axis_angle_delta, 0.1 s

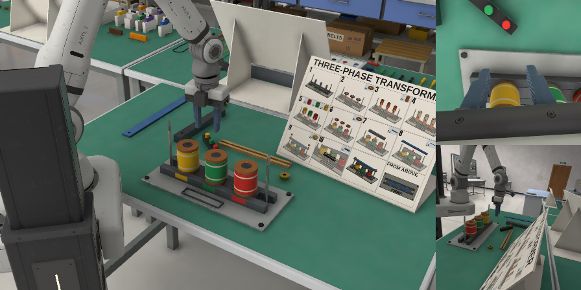R 246 -376 925, -1 0 -100, -59 -81 1, 46. Base. Camera -971 -178 1620, 84 -16 -52, -18 -98 0

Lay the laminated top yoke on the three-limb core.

position: 6.5 2.3 -2.4; rotation: 0.00 -0.11 -0.99 5.1
base: 0.0 0.0 0.0
